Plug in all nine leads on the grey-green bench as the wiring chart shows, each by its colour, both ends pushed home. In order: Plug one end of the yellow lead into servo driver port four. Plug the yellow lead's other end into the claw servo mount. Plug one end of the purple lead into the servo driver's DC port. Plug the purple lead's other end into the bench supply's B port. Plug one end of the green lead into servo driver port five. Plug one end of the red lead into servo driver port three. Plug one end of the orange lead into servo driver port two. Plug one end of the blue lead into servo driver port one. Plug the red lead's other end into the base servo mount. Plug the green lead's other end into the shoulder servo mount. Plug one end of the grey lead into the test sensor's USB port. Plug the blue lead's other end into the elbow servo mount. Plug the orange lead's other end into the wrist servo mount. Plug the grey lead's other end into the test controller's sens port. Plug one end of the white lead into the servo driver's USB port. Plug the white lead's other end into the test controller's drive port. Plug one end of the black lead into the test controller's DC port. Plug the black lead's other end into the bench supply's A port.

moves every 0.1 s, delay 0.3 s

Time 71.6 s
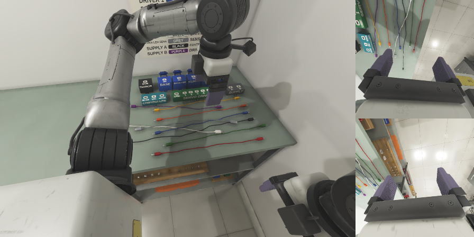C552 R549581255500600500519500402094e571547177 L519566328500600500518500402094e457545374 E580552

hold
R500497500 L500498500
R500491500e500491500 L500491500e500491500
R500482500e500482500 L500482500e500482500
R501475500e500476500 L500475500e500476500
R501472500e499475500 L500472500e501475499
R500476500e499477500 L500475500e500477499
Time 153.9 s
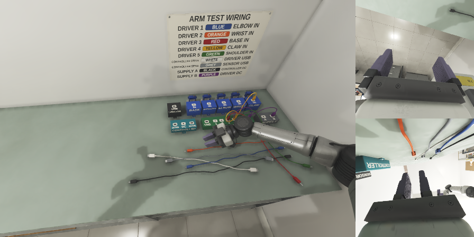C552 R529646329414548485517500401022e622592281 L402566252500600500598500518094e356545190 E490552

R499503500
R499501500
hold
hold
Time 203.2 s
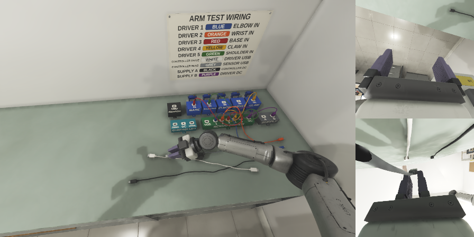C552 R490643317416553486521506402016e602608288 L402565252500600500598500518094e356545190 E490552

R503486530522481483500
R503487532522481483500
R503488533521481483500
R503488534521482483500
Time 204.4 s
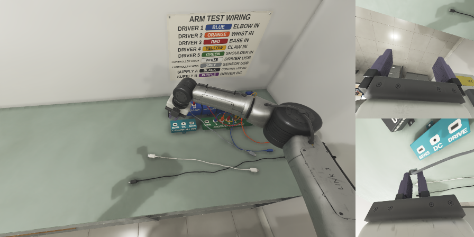C552 R494627355477596514592527471016e575577305 L402566252500600500598500518094e356545190 E490552

R501505539518485486500
R500509539515488489500
R499518532509493494500
R499520523504497498500
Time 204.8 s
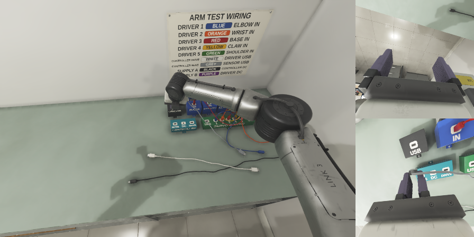C552 R494625371491592538600508502016e565571306 L402565252500600500598500518094e356545190 E490552

R499519513
R498514507
R499507503
R500504501
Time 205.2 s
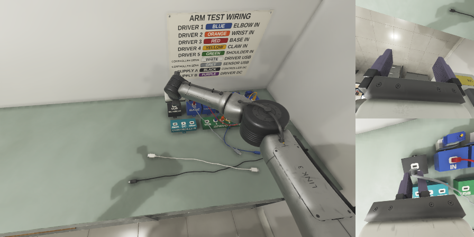C552 R494631383496588547599499511016e555575306 L402565252500600500598500518094e356545191 E490552

hold
hold
R499500500
hold
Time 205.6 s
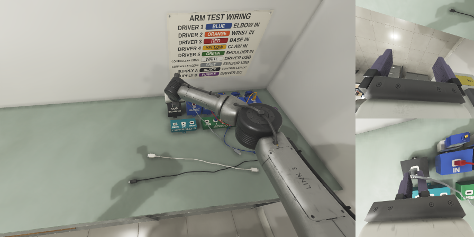C552 R494634384495588547599500511016e553578305 L402565252500600500598500518094e356545190 E490552

hold
R500505500
R500509500
R499512499
R499511500
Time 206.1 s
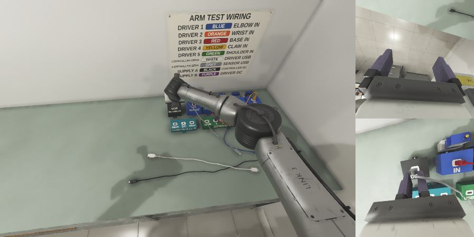C552 R494634384495588547599500511016e553578305 L402565252500600500598500518094e356545190 E490552

R500510500
R501508500
R500508500
R500508500
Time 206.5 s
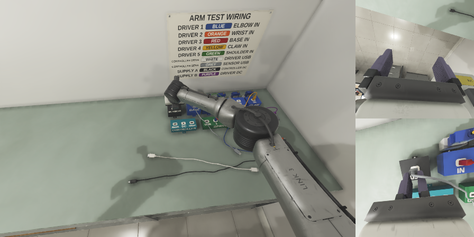C552 R493638384495588547599500511016e552581305 L402565252500600500598500518094e356545190 E490552

R500506500
hold
hold
hold
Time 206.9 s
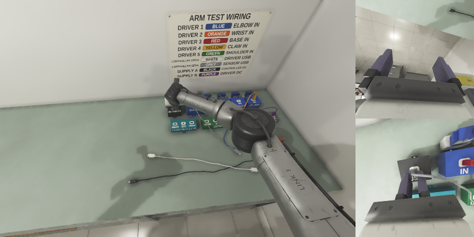C552 R493641384495588547599500511016e551583305 L402565252500600500598500518094e356545190 E490552

R500506500
R500507500
hold
hold
R500505499
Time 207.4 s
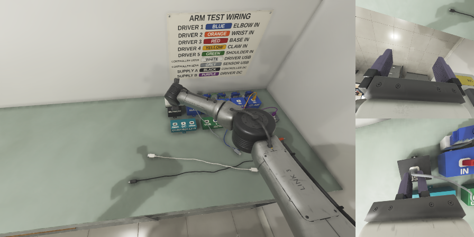C552 R494641384495588547599500511016e551583305 L402565252500600500598500518094e356545190 E490552

R500505498
R500506498
R500508498
R500510498
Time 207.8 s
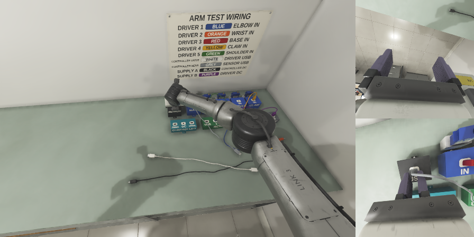C552 R494641384495588548599500511016e551583305 L402565252500600500598500518094e356545190 E490552

R500512498e495503499
hold
R500508497
hold
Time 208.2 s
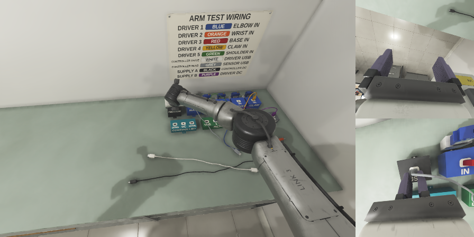C552 R494642384495588548599500511016e551583305 L402565253500600500598500518094e356545190 E490552

hold
hold
R500504497
R500501497498500500511
R500500497
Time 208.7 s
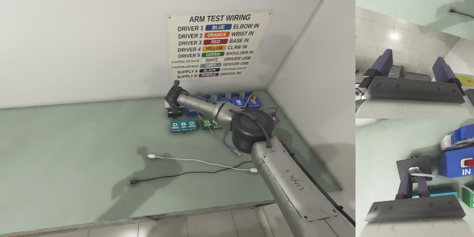C552 R494643384495587548599500511016e551583305 L402566253500600500598500518094e356545190 E490552

hold
hold
hold
hold
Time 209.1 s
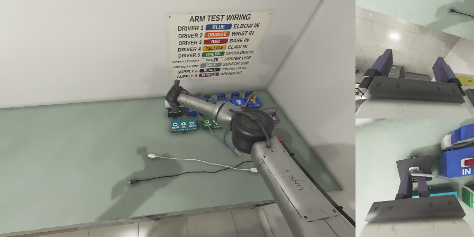C552 R494643384495588547599500511017e551583305 L402565252500600500598500518094e356545190 E490552

R501499500
R501493496
R502486491
R509476483497498498500
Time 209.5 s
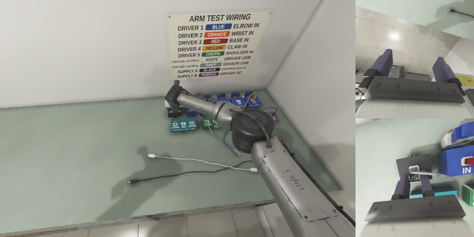C552 R494643384495588547599500511027e551583305 L402565252500600500598500518094e356545190 E490552

R517471474493496496504
R528477468485493491500
R537488466477489487500e523484501
R541496466472487484500e515489500
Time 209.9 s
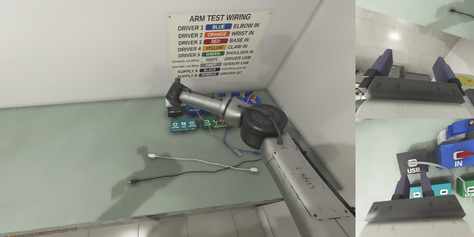C552 R496636379496589544599499513027e557579306 L402565252500600500598500518094e356545190 E490552

R542500468471487483500e508493500
R542503469470487483500
R543503470470486483500
R543504470470486483500
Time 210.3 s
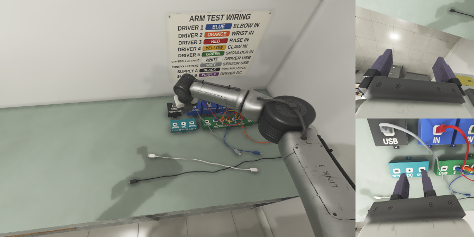C552 R511631365509598515595487530031e568572306 L402565252500600500598500518094e356545190 E490552

R544504471471486483500
R543505472471487483500e499503500
R543505473471487483500e495495501
R542505474471487482500e493494500
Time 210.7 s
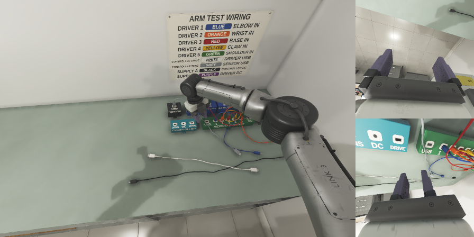C552 R528632353533592480583483553031e570572306 L402565252500600500598500518094e356545190 E490552

R542506474472486483500e494496501
R542508475475488485500e499496500
R541512476479491488500e503498500
R534516479487495493500e510501499
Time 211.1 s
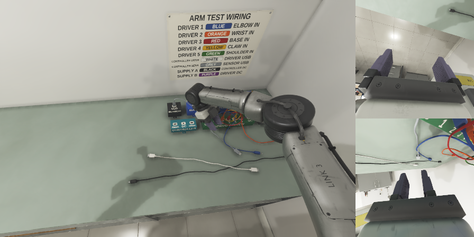C552 R548635341562564454565491576031e569571306 L402565252500600500598500518094e356545190 E490552

R526518484495498497500
R516516490
R509512494
R504506497
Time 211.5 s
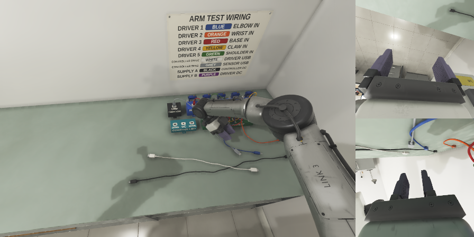C552 R561640333572548449558500582031e571571306 L402565252500600500598500518094e356545190 E490552

R502503499
hold
hold
hold
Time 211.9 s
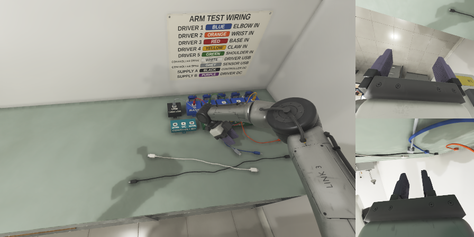C552 R565644331572547449558500582031e575573305 L402566252500600500598500518094e356545190 E490552

R505501496
R512503491
R520510485499501500500
R523518483499502500500
R516524487
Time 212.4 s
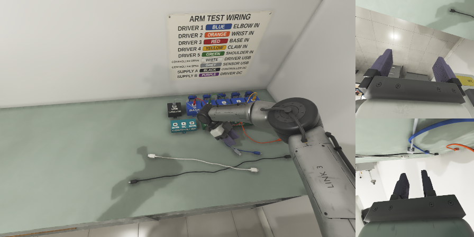C552 R566644330572547449558500582031e576573305 L402565252500600500598500518094e356545190 E490552

R506525495500501500500e498513499
R499520500
R498513501
R499507500
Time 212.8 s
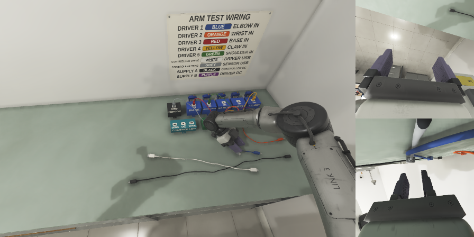C552 R573652324571547448559500581031e583575304 L402566252500600500598500518094e356545191 E490552

hold
hold
R500500501500500500469
hold
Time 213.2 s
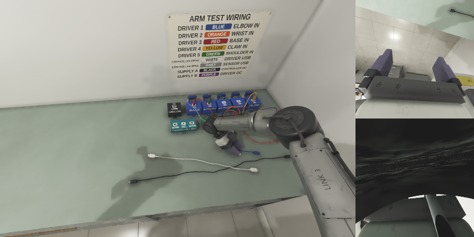C552 R573657324571547447559500581031e580579304 L402566252500600500598500518094e356545190 E490552

hold
hold
hold
hold
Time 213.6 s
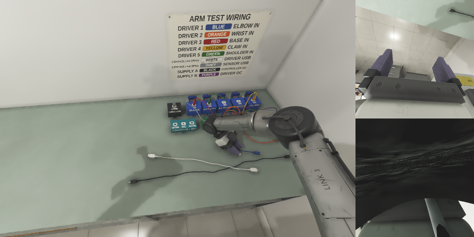C552 R573657324571547447559500581031e580580304 L402566252500600500598500518094e356545190 E490552

hold
hold
hold
hold
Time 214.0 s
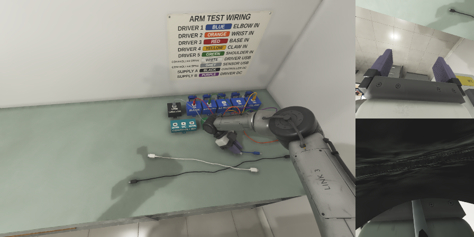C552 R573657324571547447559500581016e580580304 L402566252500600500598500518094e356545190 E490552

R500496500
R500490500
R500483502
R501479505500498500500
R505479514500490500500
R510483524500481500500
R511493530500478500500
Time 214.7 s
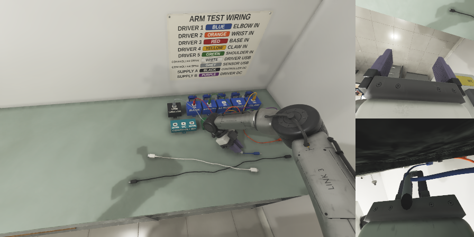C552 R573653324571547448559500581016e581577304 L402566252500600500598500518094e356545190 E490552

R510504529500479500500
R507514520500485500500
R504519511500491500500e499516499
R502519504
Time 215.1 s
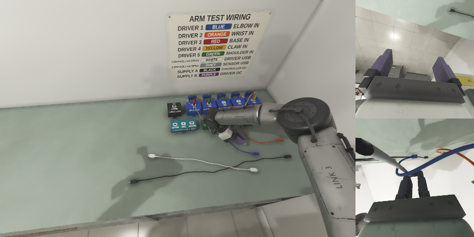C552 R576647333580547464541500591016e581572304 L402566252500600500598500518094e356545190 E490552

R501516501
R500511500
R500507500
R500503500
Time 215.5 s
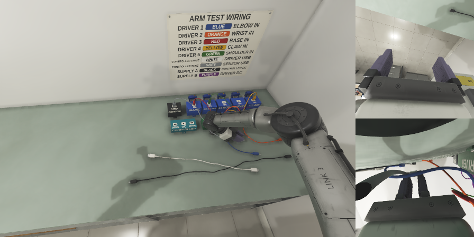C552 R578653339585547476527501596016e579577304 L402565252500600500598500518094e356545190 E490552

R500502500
hold
hold
hold
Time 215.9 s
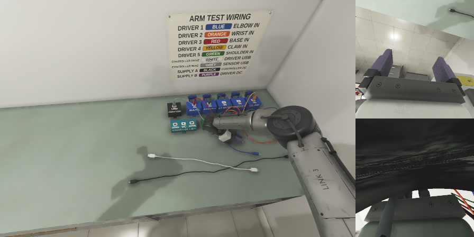C552 R578656339585547476527501596016e579579304 L402565252500600500598500518094e356545190 E490552

R500500500501500500513
hold
hold
hold
hold
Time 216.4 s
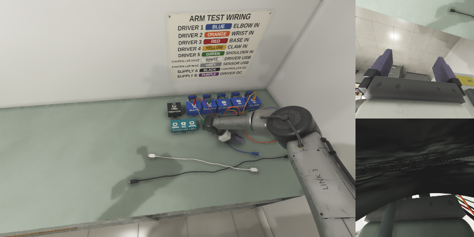C552 R578657339585547476527500596016e579580304 L402565252500600500598500518094e356545190 E490552

hold
R500497500
R500491500
R500481500500499500500
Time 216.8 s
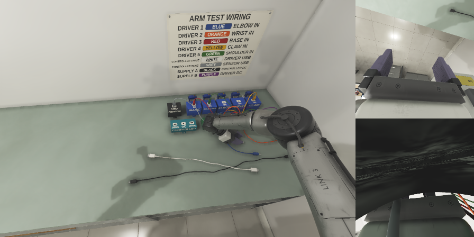C552 R578657339585547476527500596029e579580304 L402565252500600500598500518094e356545190 E490552

R500471499500497500500
R500465491500494500494e515467498 Le500500501
R500463479499492500500e520463495
R502471469499491500500e524467492
